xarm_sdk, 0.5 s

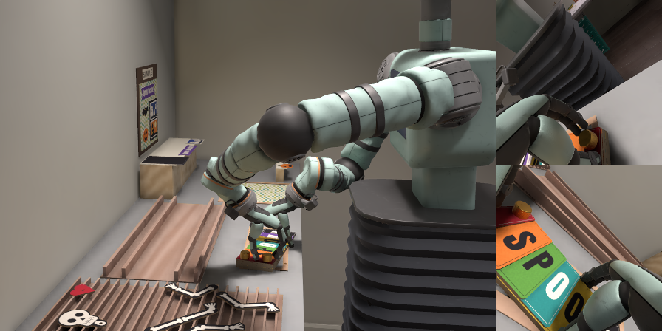R 358 -21 8, 2 0 -100, 99 -16 2, 81, tips 13 -7 104, 18 86 105, 3 86 105. L 365 116 32, 0 0 -100, 93 36 0, 31, tips 12 -18 104, 20 -62 106, 6 -61 105. Base. Camera 317 1202 505, 8 -97 -25, -100 -9 2
right.set_servo_cartesian([357.9, -21.2, 8.3, 178.8, -0.3, 80.8])
right.set_gripper_position(850)
right.move_thumb(12.8, -7.3, 104.2)
right.move_index(17.9, 86.4, 105.1)
right.move_middle(2.8, 85.8, 105.4)
left.set_servo_cartesian([364.5, 116.1, 32.5, 179.8, 0.3, 111.3])
left.set_gripper_position(327)
left.move_thumb(12.3, -17.6, 104.4)
left.move_index(19.7, -61.5, 105.7)
left.move_middle(5.6, -60.9, 105.2)
base.move(0.0, 0.0, 0.0)

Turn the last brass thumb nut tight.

right.set_servo_cartesian([357.3, -20.9, 6.1, 178.8, -0.2, 81.0])
right.set_gripper_position(696)
right.move_thumb(11.0, 8.7, 107.2)
right.move_index(18.4, 71.5, 108.1)
right.move_middle(3.1, 82.5, 105.6)
left.set_servo_cartesian([362.5, 116.0, 33.3, 180.4, 0.6, 164.5])
left.set_gripper_position(326)
left.move_thumb(12.4, -17.4, 104.4)
left.move_index(19.6, -61.4, 105.8)
left.move_middle(5.6, -61.0, 105.1)
base.move(0.0, 0.1, 0.0)
